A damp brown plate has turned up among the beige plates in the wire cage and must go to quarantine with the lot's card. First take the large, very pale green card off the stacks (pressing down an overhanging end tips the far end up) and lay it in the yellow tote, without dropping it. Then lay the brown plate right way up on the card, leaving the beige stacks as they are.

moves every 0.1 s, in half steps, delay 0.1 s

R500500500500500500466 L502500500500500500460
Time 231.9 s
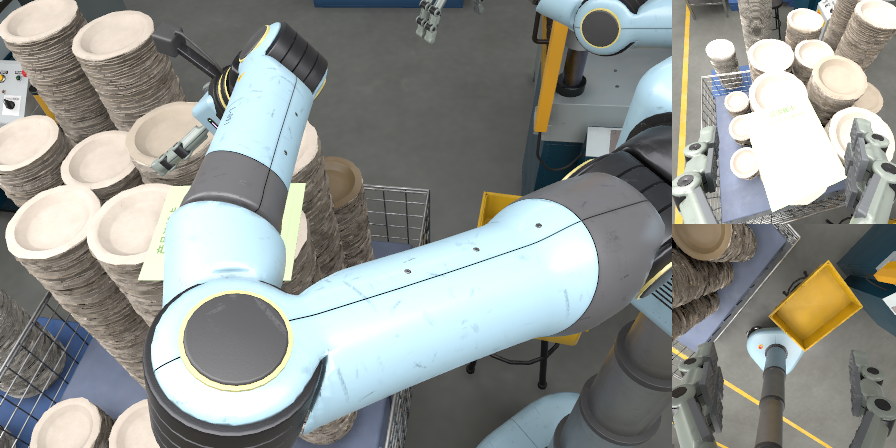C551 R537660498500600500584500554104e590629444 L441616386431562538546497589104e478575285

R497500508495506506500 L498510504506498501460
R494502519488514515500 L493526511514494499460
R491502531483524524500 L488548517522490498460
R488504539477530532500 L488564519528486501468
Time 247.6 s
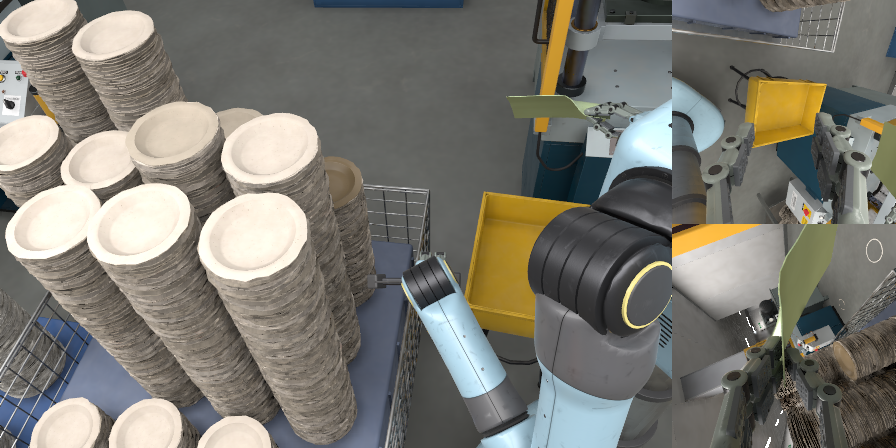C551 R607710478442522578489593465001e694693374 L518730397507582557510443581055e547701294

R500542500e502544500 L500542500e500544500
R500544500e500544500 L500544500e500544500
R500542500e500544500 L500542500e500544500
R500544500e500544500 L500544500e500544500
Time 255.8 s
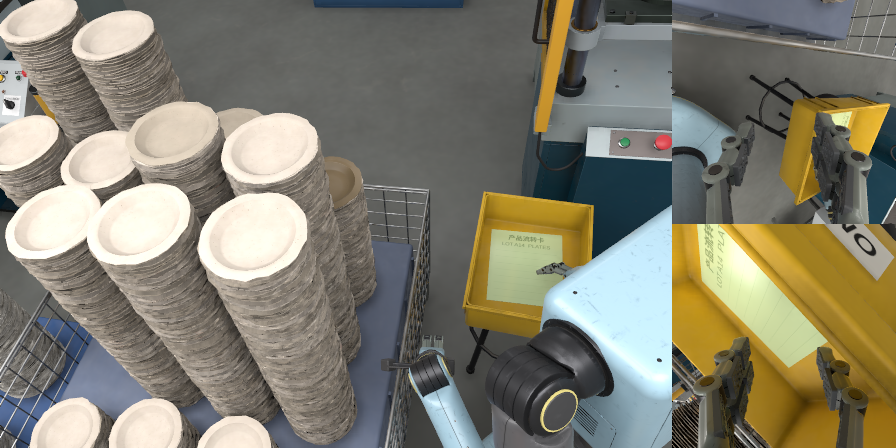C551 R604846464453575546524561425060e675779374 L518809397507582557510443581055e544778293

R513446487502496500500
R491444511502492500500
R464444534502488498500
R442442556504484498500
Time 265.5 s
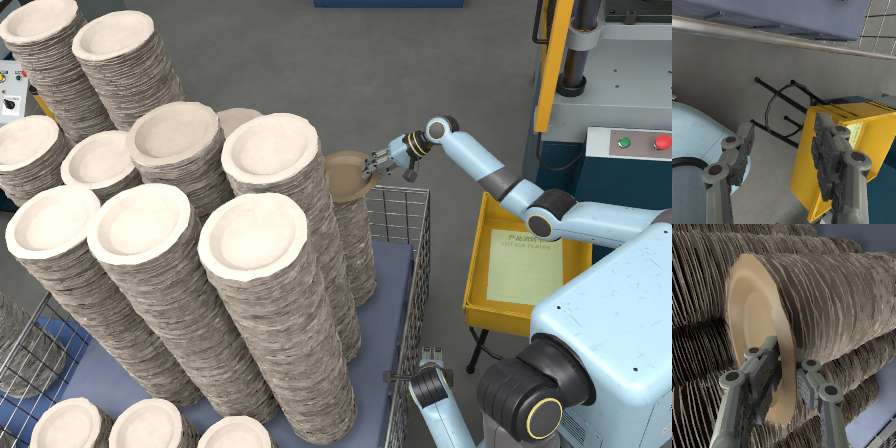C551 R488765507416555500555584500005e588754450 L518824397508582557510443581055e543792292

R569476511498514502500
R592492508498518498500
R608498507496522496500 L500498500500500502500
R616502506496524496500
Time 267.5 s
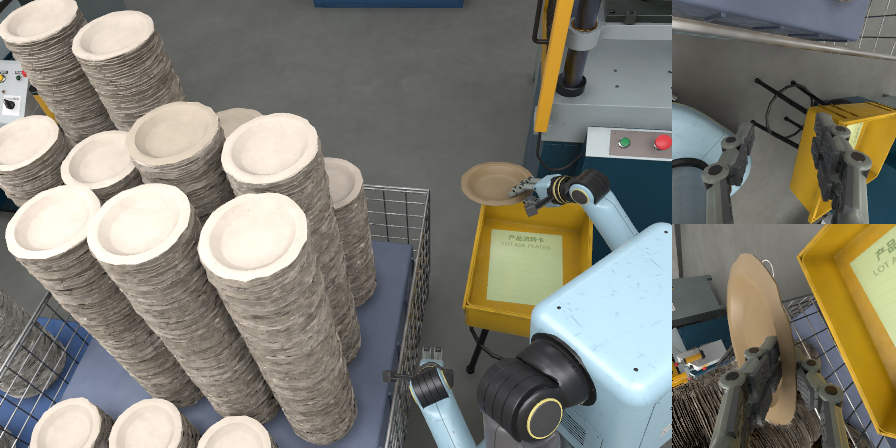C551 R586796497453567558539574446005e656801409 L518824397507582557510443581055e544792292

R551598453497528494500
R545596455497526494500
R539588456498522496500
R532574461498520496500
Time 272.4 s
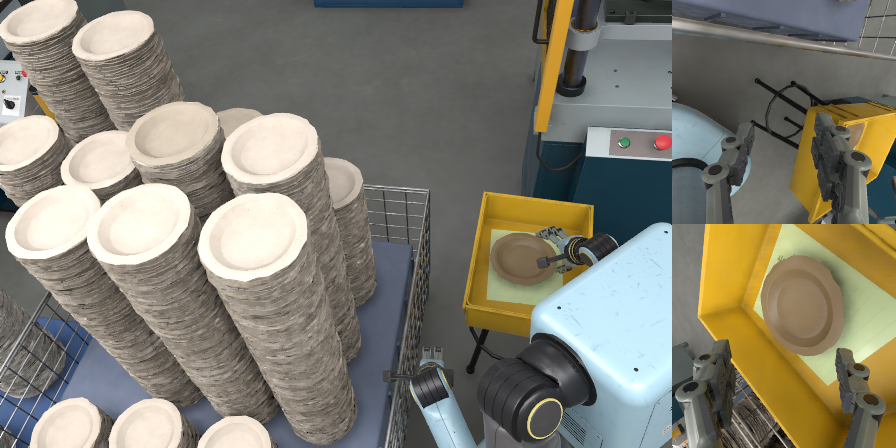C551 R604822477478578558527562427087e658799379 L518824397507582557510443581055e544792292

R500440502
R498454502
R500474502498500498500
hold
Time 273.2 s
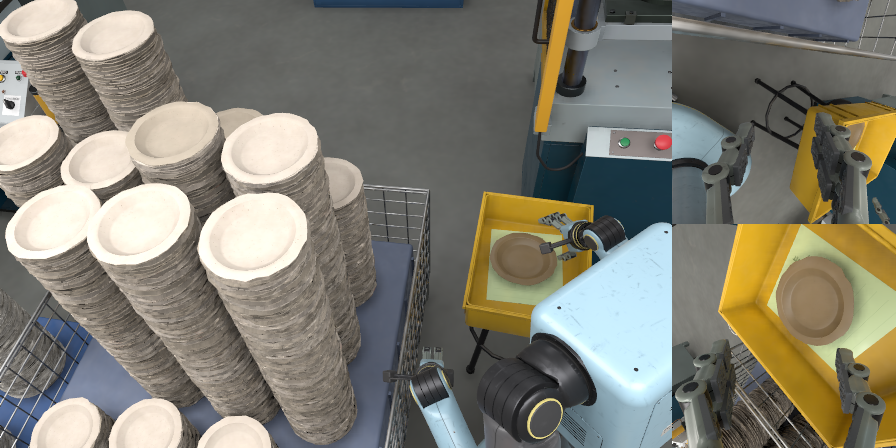C551 R604812477478579557528561426087e655800383 L518824397507582557510443581055e544792292

hold
hold
hold
hold
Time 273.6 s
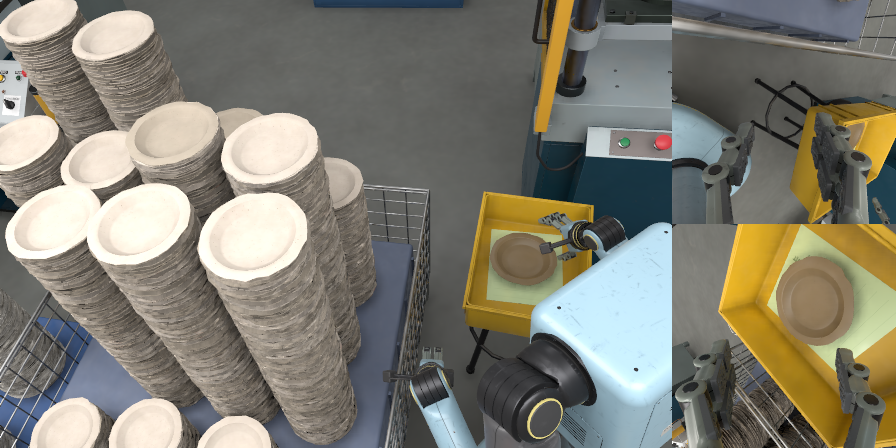C551 R604812477478579557528561426087e655800383 L518824397507582557510443581055e544792292

hold
hold
hold
hold
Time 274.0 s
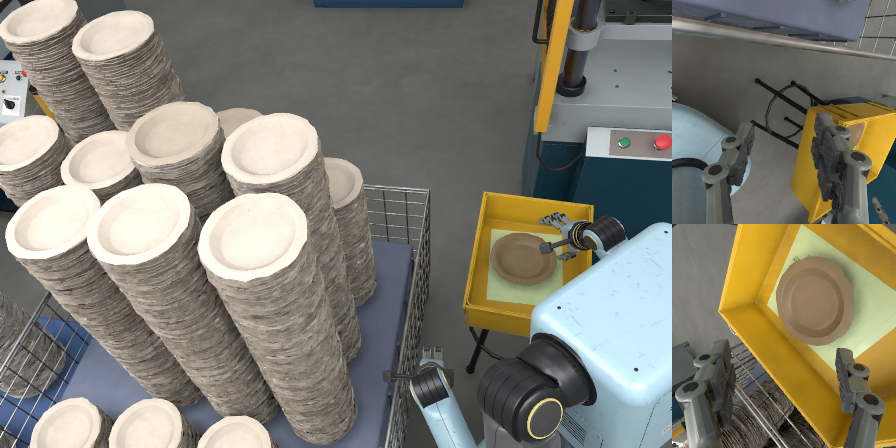C551 R604812477478579557528561426087e655800383 L518824397507582557510443581055e544792292

done
